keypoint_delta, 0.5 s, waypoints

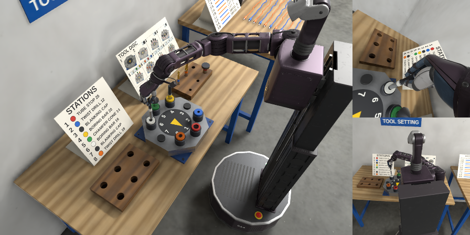R -114 974 838, 1 100 0, -89 1 -46, 6, tips 13 28 105, 20 46 106, 5 47 105, -9 35 47, -18 34 43. Base. Camera 1997, 1 79 61, 100 -1 0

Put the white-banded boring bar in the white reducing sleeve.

R498509501493501497503500502t501511497i498494498m500495498r500499501l500500500 B500500500
